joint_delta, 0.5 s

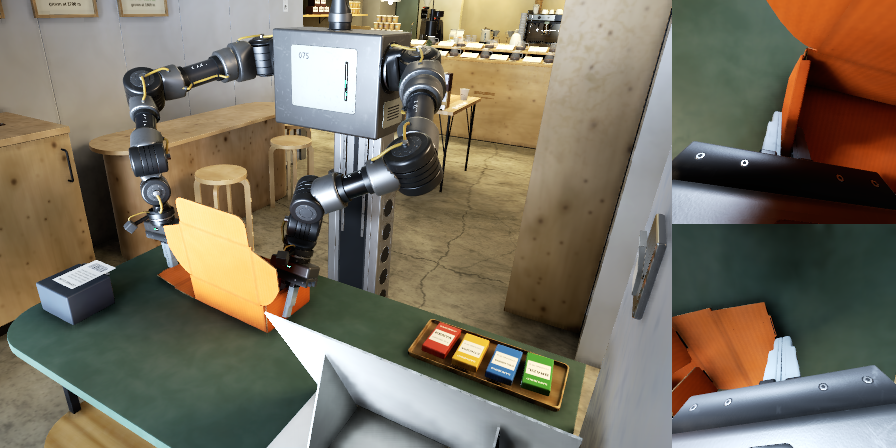R joints 80 25 -120 81 -48 0 -33, 537 -214 22, 0 13 -99, -1 -99 -13, 0. L joints 68 27 -104 94 -55 -42 -32, 544 179 25, 40 0 -92, -1 -100 0, 8. Torso joints 794. Base. Camera 1263 774 672, -77 -49 -42, -55 84 2

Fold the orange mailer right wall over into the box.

R409658610481712762361505 L499498500498502499501492 B500500500
